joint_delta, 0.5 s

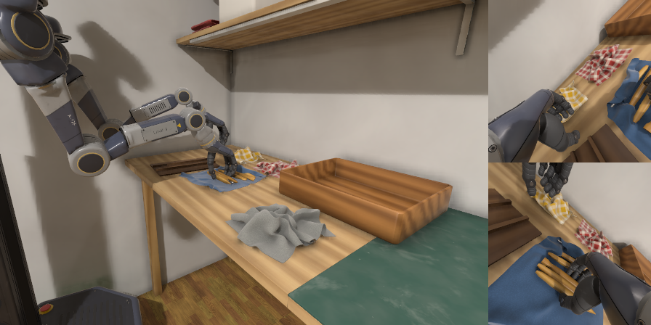R joints -44 29 39 80 -13 -66 -8, 562 -51 776, -1 0 -100, 98 22 -1, 38, tips 15 22 124, 21 75 125, 4 75 125, -13 73 122, -27 73 109. L joints 1 34 -12 79 3 -71 7, 627 131 853, 9 -2 -100, -99 9 -9, 32, tips 14 -23 124, 21 -70 125, 4 -70 125, -12 -71 122, -28 -73 109. Torso joints 554. Base. Camera 226 -893 1070, 44 86 -27, 89 -46 1

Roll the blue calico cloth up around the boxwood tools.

R507510498486496503498485t500508498i500495499m500497500r500499499l500499500 L500500500499500500500499t500500500i500500500m500500500r500500500l500500500
